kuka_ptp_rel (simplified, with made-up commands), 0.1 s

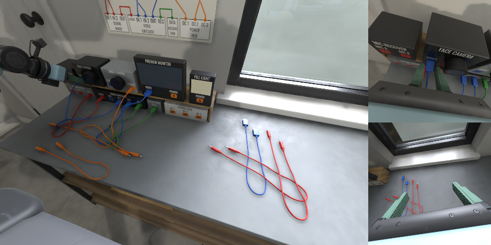R joints 130 80 -64 129 81 -79 42, 505 -343 264, 69 11 -71, 15 -99 -1, 110. L joints 133 80 -99 81 92 -43 0, 626 604 115, 71 0 -71, 0 -100 0, 27. Torso joints 273. Base. Head 17 46. Camera 231 24 430, 67 21 -72, 29 -96 0

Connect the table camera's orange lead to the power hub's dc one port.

R: PTP_REL {A1 -0.04, A2 -0.06, A3 -0.04, A4 -0.09, A5 -0.04, A6 0.03, A7 -0.03}
L: PTP_REL {A1 1.10, A2 2.34, A3 1.07, A4 3.53, A5 -3.12, A6 -2.39, A7 3.97}
